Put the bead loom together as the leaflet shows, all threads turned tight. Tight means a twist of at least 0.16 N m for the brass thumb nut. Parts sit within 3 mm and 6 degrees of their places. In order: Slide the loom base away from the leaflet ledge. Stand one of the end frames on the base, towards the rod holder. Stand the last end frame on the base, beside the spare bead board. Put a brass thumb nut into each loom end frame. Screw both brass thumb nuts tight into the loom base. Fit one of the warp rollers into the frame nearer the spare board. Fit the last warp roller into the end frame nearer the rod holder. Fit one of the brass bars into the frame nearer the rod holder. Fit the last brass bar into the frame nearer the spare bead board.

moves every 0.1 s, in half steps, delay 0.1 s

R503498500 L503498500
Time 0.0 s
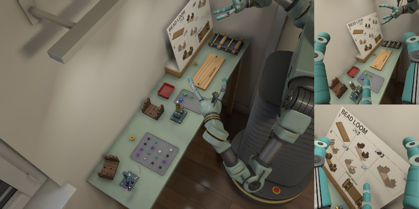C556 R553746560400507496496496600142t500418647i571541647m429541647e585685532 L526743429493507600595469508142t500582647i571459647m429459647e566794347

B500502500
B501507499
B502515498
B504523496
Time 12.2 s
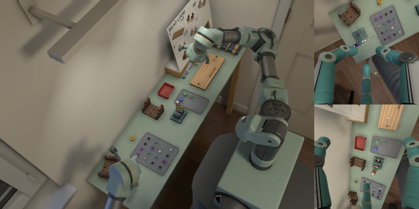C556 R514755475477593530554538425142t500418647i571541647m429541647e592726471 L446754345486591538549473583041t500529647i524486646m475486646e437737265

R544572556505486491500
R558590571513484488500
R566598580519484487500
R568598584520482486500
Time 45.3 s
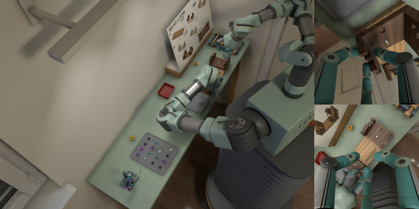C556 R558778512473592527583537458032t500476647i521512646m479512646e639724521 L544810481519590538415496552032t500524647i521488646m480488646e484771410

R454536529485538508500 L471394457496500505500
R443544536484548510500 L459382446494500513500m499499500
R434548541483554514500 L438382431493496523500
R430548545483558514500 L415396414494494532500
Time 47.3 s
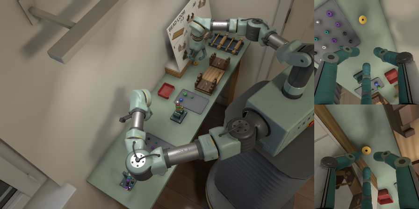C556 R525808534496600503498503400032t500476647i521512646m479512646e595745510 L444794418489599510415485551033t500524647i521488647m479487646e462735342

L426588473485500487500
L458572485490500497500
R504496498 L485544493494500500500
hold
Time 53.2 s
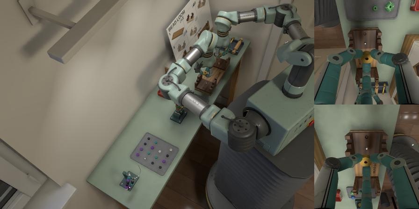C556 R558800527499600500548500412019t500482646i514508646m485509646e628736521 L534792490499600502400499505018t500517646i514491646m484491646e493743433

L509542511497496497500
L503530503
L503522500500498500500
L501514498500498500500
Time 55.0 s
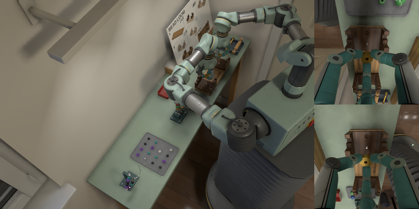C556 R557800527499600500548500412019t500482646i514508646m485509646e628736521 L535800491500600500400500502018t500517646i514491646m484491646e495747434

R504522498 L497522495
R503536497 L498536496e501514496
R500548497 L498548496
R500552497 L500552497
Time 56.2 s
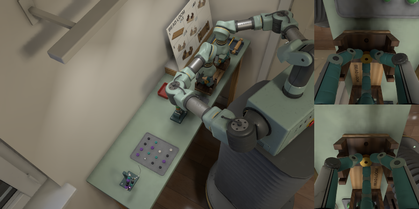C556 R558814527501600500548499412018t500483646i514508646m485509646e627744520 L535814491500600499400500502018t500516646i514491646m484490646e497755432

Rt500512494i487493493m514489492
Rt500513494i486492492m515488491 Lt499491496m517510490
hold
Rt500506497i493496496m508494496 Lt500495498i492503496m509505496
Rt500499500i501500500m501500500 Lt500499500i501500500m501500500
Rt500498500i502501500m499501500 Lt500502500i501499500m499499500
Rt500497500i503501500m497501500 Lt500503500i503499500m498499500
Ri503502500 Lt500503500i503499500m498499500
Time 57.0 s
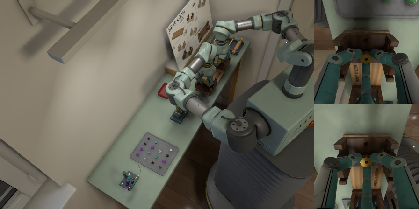C556 R557814527501600500548499412022t500480646i515509646m483511646e626744520 L535814491500600500400500502022t500518646i515490646m482488647e496755432

R503500497t500498500
Lt500503500i503499500
Ri503501500 Li504498500m500500499
hold
Ri504501500 Lt500504501
R503490497 L501494496i505497500
R503470497i505502501 L501484496i506497501
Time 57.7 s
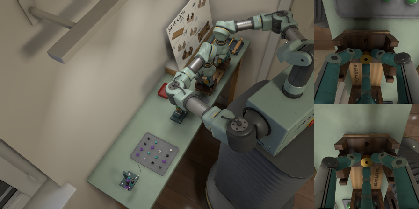C556 R557814527501600500548499412025t500479646i516509646m482511646e626744520 L535814491500600499400500502023t500518645i515491645m482488646e497755432

R503446497 L501466496t500505501
R501424496502496501500 L501446496t500504501
R501424496502480501500i501501500 L501436496500496500500t500500501i503497501
R500442497500452500500i500501500m499501500 L498436496500492500500i500500501m500501500
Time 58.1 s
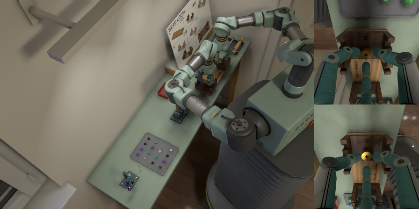C556 R558804527500600500550500414028t500479646i520511647m482511646e628738521 L535807491499600500400499502030t500523646i520488646m482488646e495750433

R500460497500420500500t500499501i499500500 L501444496500478500500t500499500i499501500m499501501
R500470497498396499500 L504454495500460500500
R498470496500380500500 L509462492500440500500
R498470496500374500500 L516464487500424500500t500501500e503488505
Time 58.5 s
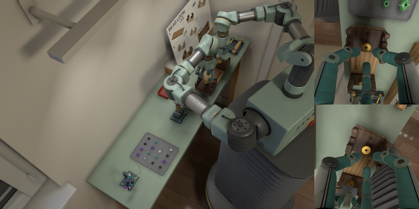C556 R558798527501600500587500450029t500478647i519511647m481511646e627732521 L536800491500600500402500483029t500522646i520488647m481489647e495747434

R498470493500372500500 L523464483500416500500e505488507
R498470493500372500500 L525466480500410500500e502486504
R498474490500372500500 L521472481500410500500e505498504
R498482487499372502500 L508480488500408500500e503508500
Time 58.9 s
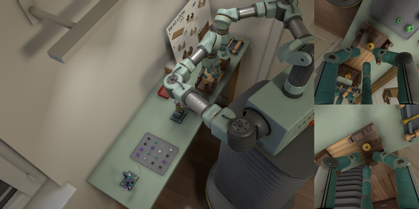C556 R557794526500600500598500522029t500478647i519511647m481511646e627725521 L539794488500600500422500438029t500523646i520489646m481489647e495745434

R498494487499372502500 L493492496500410500500e503514500
R498508490500372500500 L480506504500412500500e503522497
R498516493500378500500 L477514509500422500500e504528495
R500520494500388500500 L481520507500434500500
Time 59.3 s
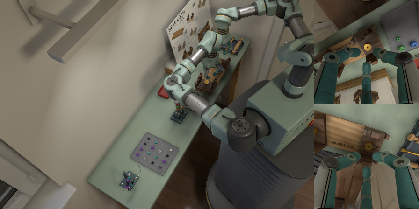C556 R557795525500600500558500582029t500478647i519511647m481511646e626722521 L537794489500600500462500407029t500523646i520489646m481489647e495748434

R498516496500408500500 L487518502500448500500
R500512497500430500500 L494514500500462500500
R500506497502456501500 L498508499500476500500
L498502499
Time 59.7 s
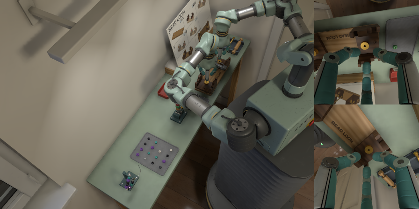C556 R557797525500600500515500599029t500478647i519511647m481511646e626722521 L536797490500600500487500401029t500523646i520489646m481489647e496752433

R501498496500492500500
hold
hold
hold
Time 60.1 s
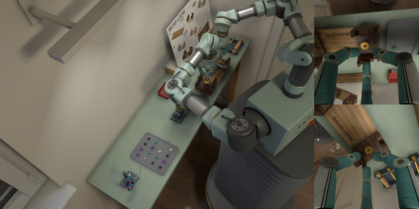C556 R557798525500600500512500599029t500478647i519511647m481511646e626722521 L536798490500600500489500401029t500523646i520489646m481489647e496752433

Lt500499500
Lt500497502i498500502m501500502
Lt500474499i496500505m502502505
Lt500455491i494499508m504503508
Lt500453485i498497507m500501507
Lt500468485i495500503m504503503
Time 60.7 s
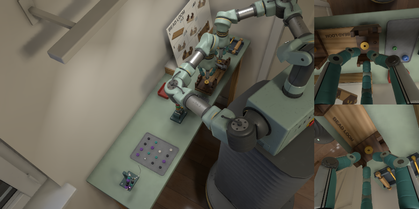C556 R557797525500600500512500599029t500478647i519511647m481511646e626722521 L536798490500600500489500401019t500491645i517487654m481490654e496752433

Li495502500m504503500
Lt500492494i496502500m504502500
hold
hold
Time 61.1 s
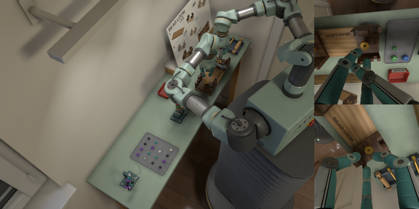C556 R557798525500600500512500599029t500478647i519511647m481511646e626722521 L536798490500600500489500401030t500468631i513487655m484492656e496752433

Rt500509500i499500502m501499502
Rt500525499i496500505m502498505
Rt500543491i494501508m503497508
Rt500546483i498503507m500499507
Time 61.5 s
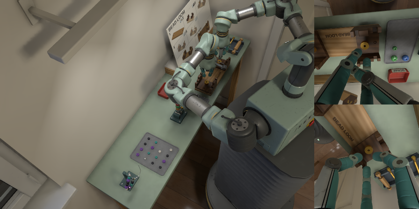C556 R557798525500600500512500599018t500493648i518512650m481511650e626722521 L536798490500600500489500401030t500466630i513488655m485492656e496752433

Rt500532484i495500503m504497503
Rt500516490i495498500
Rt500506496i496498500
Rt500504497m502499500
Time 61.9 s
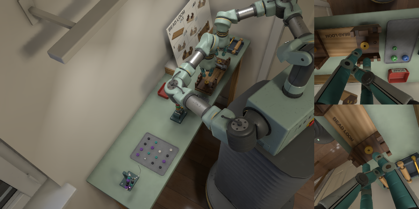C556 R557798525500600500512500599030t500532632i514512655m484509655e626722521 L536798490500600500489500401030t500466630i513488655m485492656e496752433

R500500497t500502498i499500500 L501502496
R498520493 L500520494
R498544490 L499542492
R498556490 L498554490
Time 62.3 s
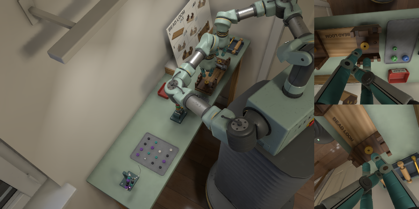C556 R557799524500600500512500599030t500534629i512512655m485508655e625724521 L536799489500600500489500401030t500466630i513488655m485492656e496754432

R500554494 L498552493
R500542497 L498542496
R500534497502508501500 L500534497502508501500
R497520497502546501500 L497520497500548500500
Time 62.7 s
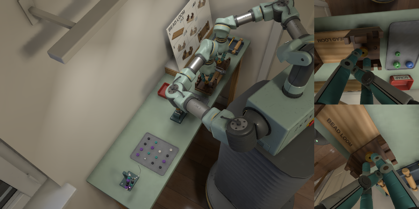C556 R557808524500600499512501599030t500534629i512512655m485508655e624729521 L535808489500600500489500401030t500466630i513488655m485492656e497759431

R493508499500594500500 L493508499500594500500
R490502502500630500500m501499500 L489504501500630500500m500499500
R489504507498646499500e490538497 L488504505500644500500m500498500
R492502509500648500500 L489504507500648500500m500497500
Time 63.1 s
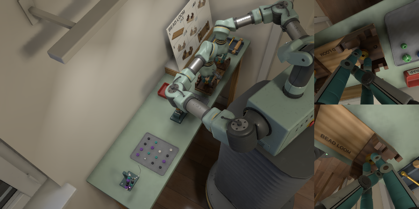C556 R555810524500600500559500581030t500534629i513511655m485509655e623732521 L534809489499600500442500419029t500466630i512486655m485494655e495754431

R495502509500650500500i500502500m500498500 L492504506498650499500i501502500
R499502510500650500500 L495504509498650499500i501502500m500496500e499468510
R501504508500650500500m500497500 L497504510498650499500m500495501
R503504508500650500500i499502500 L499504510500650500500i501502500
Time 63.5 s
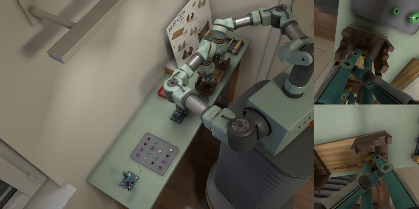C556 R554810527500600500600500509030t500534629i514511655m485509656e624738520 L533809491500600500400500491030t500466630i512487655m485494655e494748433

R506502508500650500500 L503504508500650500500i501502500
R509502508500650500500i498503500m499498500 L506504508501650498500m500496500
R512502505500650500500i497503500m499499500 L508504506500650500500
R514502502497650500500m499501500 L510504503501650498500i500502500m499495500
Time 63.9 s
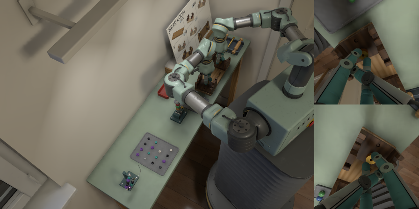C556 R555810529500600501572501431030t500534629i514510655m484507656e625742520 L534810493500600500428500569030t500466630i513487655m486493655e496741435

R514502499497650500500i497505500 L512504502500650500500
R514504493497650500500m501501500 L511504499501650498500i500503500m500497500
R512502492500650500500i498507500 L513504498501650498500m501498500
R510504488500650500500 L511504493501650498500
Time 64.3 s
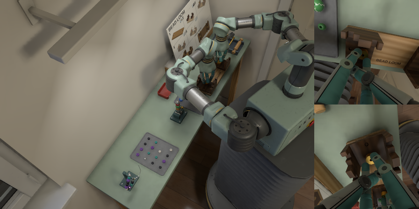C556 R558810529500600500495500400030t500534629i513510656m483507656e628747520 L536810494499600499505501600030t500466630i513487656m485491655e497735437

R509502487500642500500i498508500m501502500 L511502491501642498500i499502499
R505492488498602499500 L506494492501602498500
R502484494498548499500i499509500m501503500 L504486495501548498500
R496482499500472500500 L498484499500472500500e500506500
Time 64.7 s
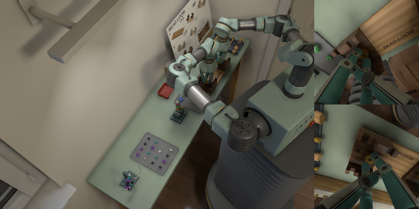C556 R559810528500600500430500429031t500534629i512514655m483508656e629751519 L537809493500600500570501571030t500466630i513488655m485491655e498731438

R493486502500412500500i501500500m501500500 L494486500500412500500i500501500m499499501
R492490501502372501500i501495500 L490492499500372500500i500499501m499501501
R490494502500356500500 L488494498500356500500m499502500
R487496500502352501500i500496500 L487496497500352500500
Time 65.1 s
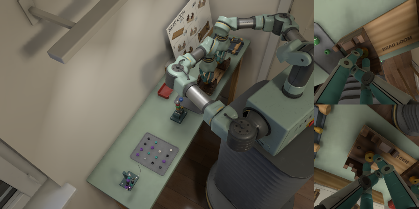C556 R558808529500600500469500405032t500534629i513515656m484509656e628746520 L536808494500600500530500595031t500466630i513488656m484490656e497734437

R486496498500352500500 L488498495499352502500
R487498494500352500500m500499500 L488498492499352502500i500499500
R489496491500352500500 L491498489499352502500i501499500
R491496489502352501500 L492496488502352501500e492540488
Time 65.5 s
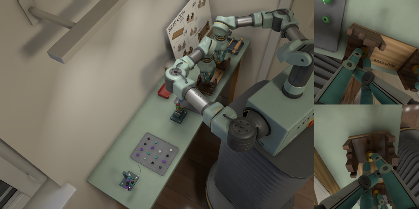C556 R556808529500600500552500414030t500534629i513513656m485509656e625740520 L534808493500600499448500585030t500466630i513488656m485492655e495739435

R493496486502352501500m499500500e484484500 L495498485502352501500i500500499
R495496485500352500500e487482500 L496498483499352502500
R496498483500352500500 L499498483499352502500
R500498484500352500500m500500499 L502500486499352502500
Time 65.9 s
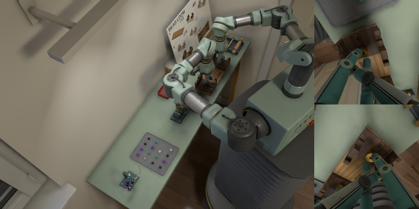C556 R555808527500600500598500483030t500534629i512513656m484508656e624736521 L533807492500600500401500517030t500466630i512488655m485492655e494745433

R503498484500352500500 L505498485500352500500i500500501
R505496485500352500500 L506498487500352500500
R509496487500352500500 L509498487500352500500
R509496489500350500500m500500501 L511498491500352503500
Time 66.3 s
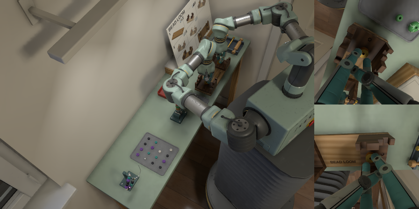C556 R555808525500600500578500563030t500534629i512513656m485508655e624732521 L534808490500600500423500437031t500466630i513487656m485492655e494752431

R511496491500358500500 L512496492500360503500i501500500
R508498494500398500500 L508498494500398500500i500500499
hold
L500498497500482500500
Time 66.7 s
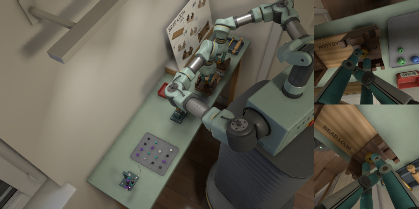C556 R557808524500600500515500599030t500534629i512513656m484508656e624729521 L536808489500600500485500401030t500466630i512488655m485492655e496758431

Rm499501500
R500496497
Rm499500500
R500502497m500500499 L503502497
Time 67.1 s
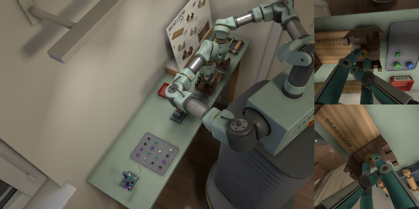C556 R557808524500600500512500599030t500534629i512513656m484508656e624729521 L535808489500600499489499401030t500466630i513488655m485492655e496757431

R500510497m501500500 L503514497
R498514499500526500500 L501518498500526500500
R494510500500570500500 L496514499501570498500
R490504502500614500500i501500500m499500500 L492506501501614498500i500500501m502501500e490476502
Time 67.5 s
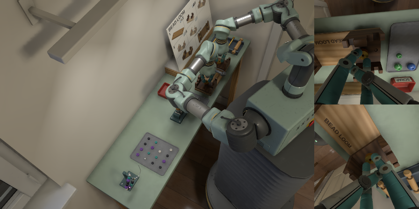C556 R556810524500600500518500598030t500534629i512512656m484509656e624730521 L536809489499600500482499402029t500466630i513488655m485493655e497758431

R490502505500638500500m500499499 L487506502501640498500
R492502506500648500500i501501500 L488504505498648499500i499501500m502497500
R495502509500650500500 L491504508498650499500m499494501
R498502512500650500500i500502500 L494504508498650499500m498492502
